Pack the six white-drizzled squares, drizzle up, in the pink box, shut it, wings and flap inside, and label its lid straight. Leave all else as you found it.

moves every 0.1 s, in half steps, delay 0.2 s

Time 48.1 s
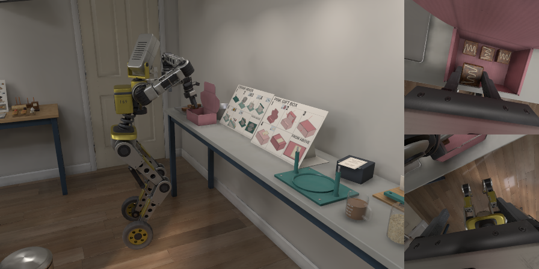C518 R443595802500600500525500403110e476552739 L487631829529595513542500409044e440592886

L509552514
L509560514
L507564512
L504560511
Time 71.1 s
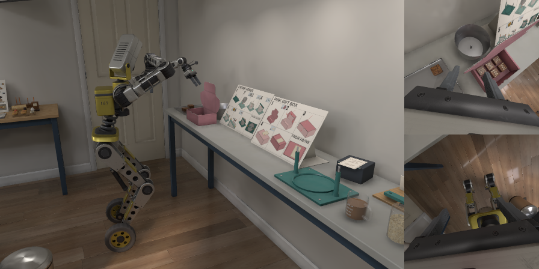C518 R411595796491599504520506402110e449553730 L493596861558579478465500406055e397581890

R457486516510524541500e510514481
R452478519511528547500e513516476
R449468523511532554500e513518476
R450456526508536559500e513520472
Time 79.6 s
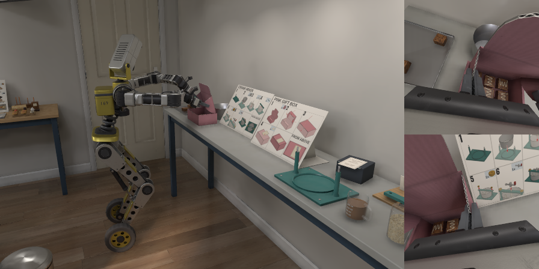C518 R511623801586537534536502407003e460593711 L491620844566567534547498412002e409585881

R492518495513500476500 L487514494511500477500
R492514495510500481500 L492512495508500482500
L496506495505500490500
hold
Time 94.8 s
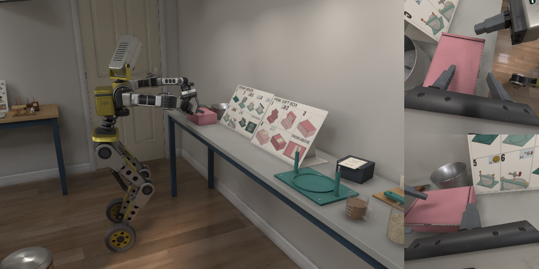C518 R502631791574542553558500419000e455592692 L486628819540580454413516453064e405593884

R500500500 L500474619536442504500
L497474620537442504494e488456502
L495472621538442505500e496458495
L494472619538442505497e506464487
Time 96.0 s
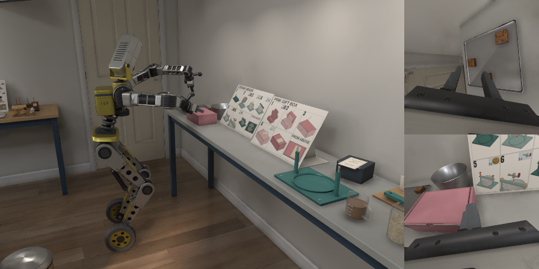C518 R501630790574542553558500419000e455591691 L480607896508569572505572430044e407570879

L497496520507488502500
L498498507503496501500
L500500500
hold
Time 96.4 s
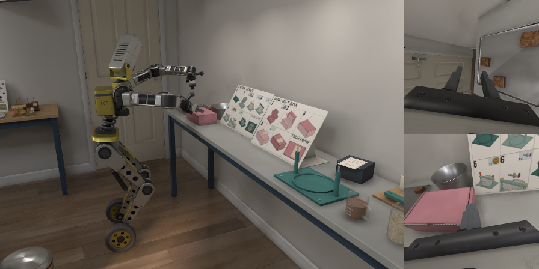C518 R501630790574542553558500419000e455591691 L479605902499564577511576436044e409571877

hold
hold
L502502499
R498502501
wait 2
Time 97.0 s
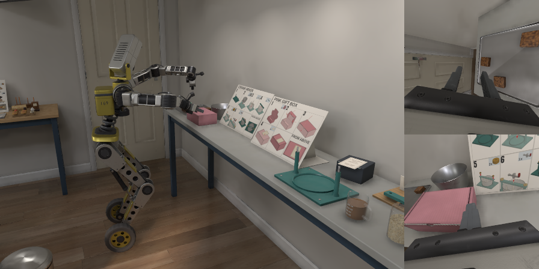C518 R501630790574542553558500419000e455591691 L480605902499564577511577437044e410571876

hold
B501500498
B501500494
B500500487
B499500480
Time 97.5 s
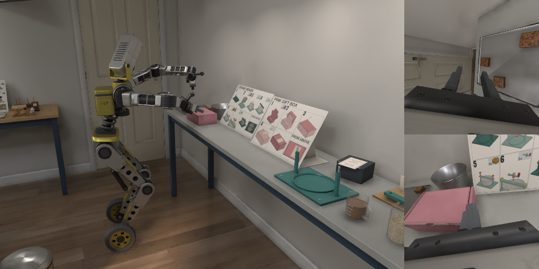C518 R501630790574542552558500418000e455591691 L480605902500564577511576436044e410571876

L499500498 B500500473
R502500499 L501500497 B500500467
B500500461
B500500455
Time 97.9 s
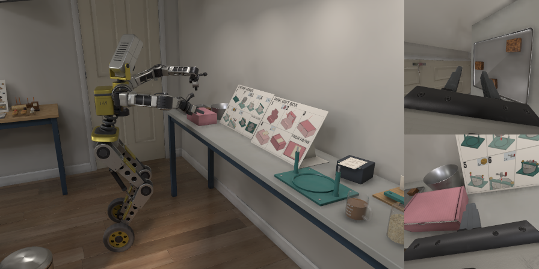C518 R502630780577542547552500415000e450591686 L489605893505564577506576436044e416571873

R499498498 B500500449
L502500499 B500500443
R499500498 B500500438
L501500497 B500500434
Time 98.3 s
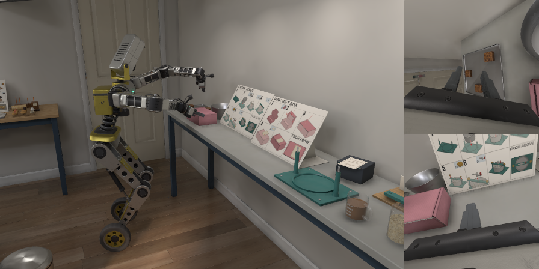C518 R502630756584542534537500407000e433591671 L508605870517564575495576436044e434571861

B500500431
B500500427
B500500423
R499500498500502500500 B500500421
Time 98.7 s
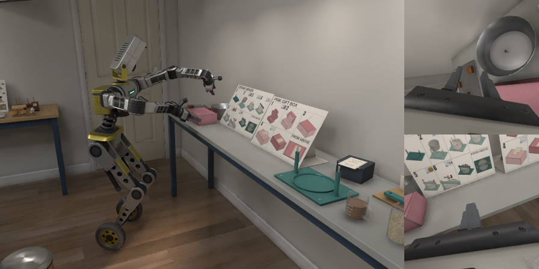C518 R497630730589542518520500402000e417591661 L524605841531564570484576438044e447571848

B500500419
L500500500 B500500418
B500500417
B500500417
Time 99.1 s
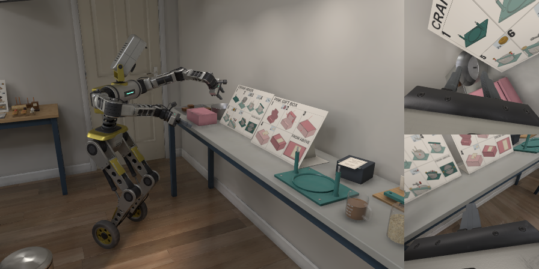C518 R483630698591542495494500400000e389591650 L536605799547564561469577443044e463571825

B500500417
B500500418
B500500419
B500500421
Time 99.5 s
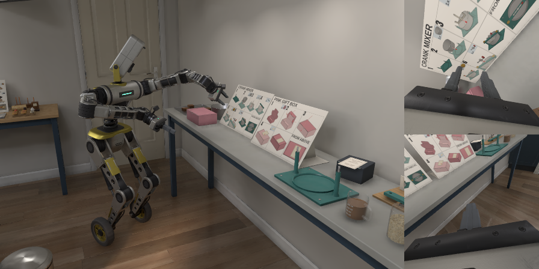C518 R457630666585542469466500406000e349591647 L536605748562564545454577455044e475571790

B500500424
B500500427
B500500431
B500500435
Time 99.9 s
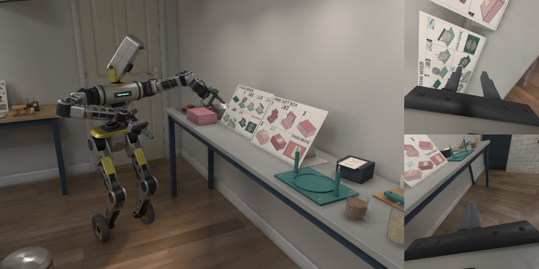C518 R433630648577542452448500415000e327591651 L528605712570564531446577465044e476571769

L501500502 B500500439
B500500444
R503500501 B500500450
B500500455
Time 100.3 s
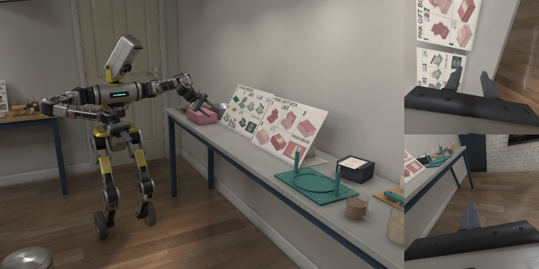C518 R408630636566542438432500427000e304591660 L513606680575564517440577476044e474571745

B500500461
L501500502 B500500468
B500500474
B500500481
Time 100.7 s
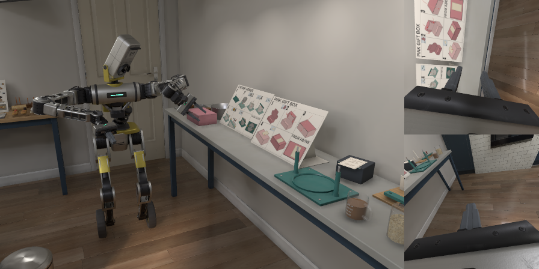C518 R389630630557542429422500437000e287591670 L499605659577564506437577485044e468571727

R502500499 B500500488
R502500499500498500500 L503500501 B500500494
B502500499
R500500500 B507500503
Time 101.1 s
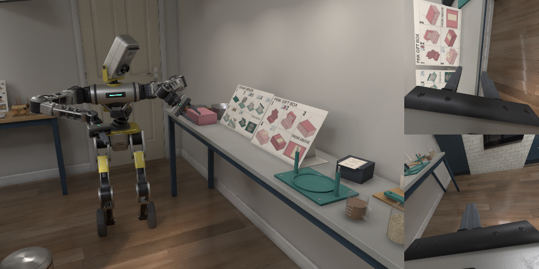C518 R383630629554542427420500440000e283591673 L494605654577564503437577487044e467571723

B513500504
B519500505
B525500507
B530500509
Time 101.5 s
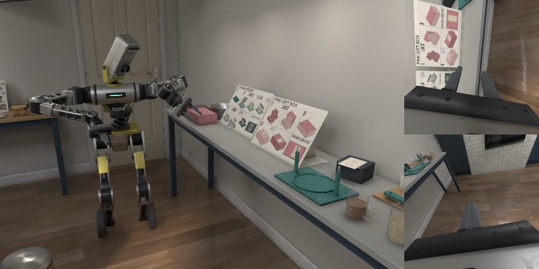C518 R385630626555542428421500439000e284591670 L496605651577564503437577487044e468571721

B535501511
B540501512
B545501513
B549500515
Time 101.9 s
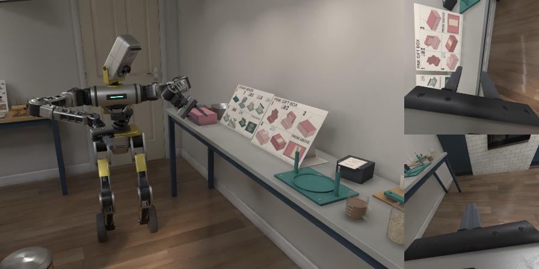C518 R394630613557542430423500437000e291591656 L504605642577564506437577485044e473571712

B554500516
B558501517
B561501518
B563501519
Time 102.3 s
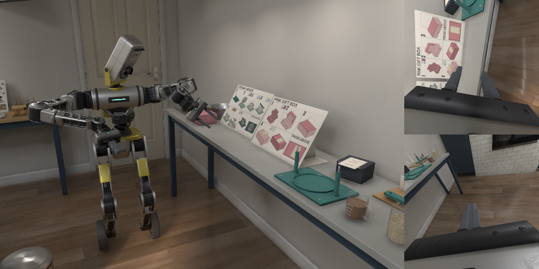C518 R410630591561542433426500433000e306591626 L518605625576564510438577482044e485571692

B566501520
B569502521
B571502521
L501502502 B572501521
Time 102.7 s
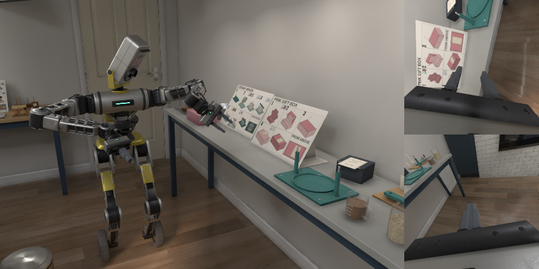C518 R430630567565542437430500428000e324591595 L536605608576564514439576478044e498571672

B572501522
B573502522
R503500501 B573502522
L502500499 B572501522
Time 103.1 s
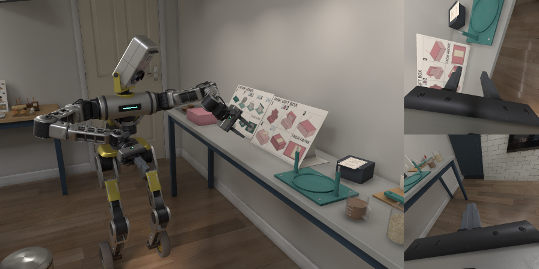C518 R450630544569542441435500424000e340591571 L554606592575564519441577475044e510571656

B571501521
B570501520
B568501520
B565501520
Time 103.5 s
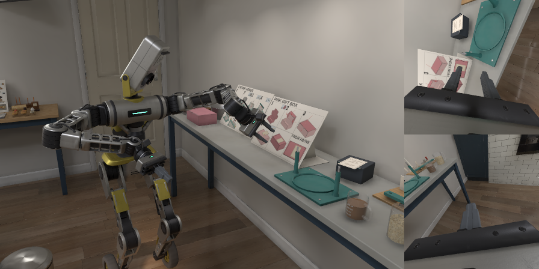C518 R475630521572542445440500420000e364591539 L575605575573564524443576471044e528571636

B562502519
R497500499 B559502518
L499500498 B556501517
B552500515
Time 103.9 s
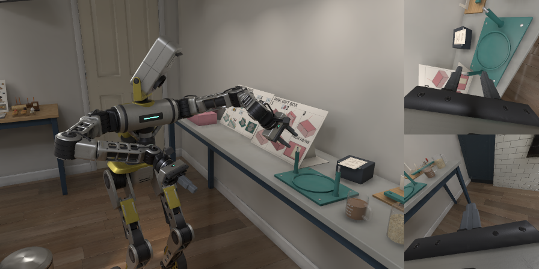C518 R499630501575542450445500417000e387591513 L595605561572564528444576467044e544571619

B547500514
R501498502 B543501513
B538501512
L501500502 B533500510
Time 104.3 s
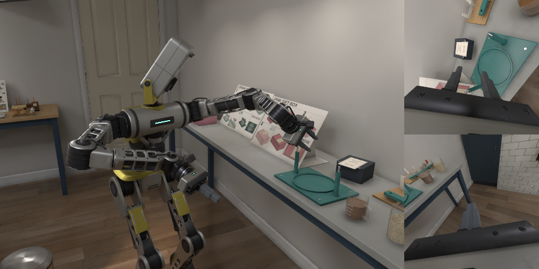C518 R517630486578542453449500414000e406591492 L611606551570564531446576465044e558571606

B527500508
B522500506
B516500505
B510500503
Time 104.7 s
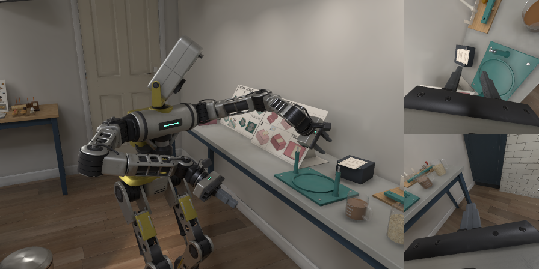C518 R530630478579542456451500413000e419591479 L622606545569564533447576463044e568571598

B505500501
hold
hold
L514514516500498500500
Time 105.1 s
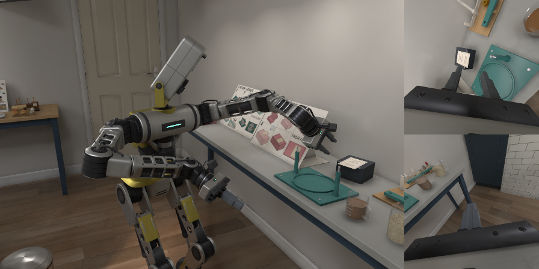C518 R533630476579542456452500412000e423591475 L625606543569564534447576463044e571571595

L533528533500496500500
L553546553500496500500
L562556567500494500500
L566558570500494500500
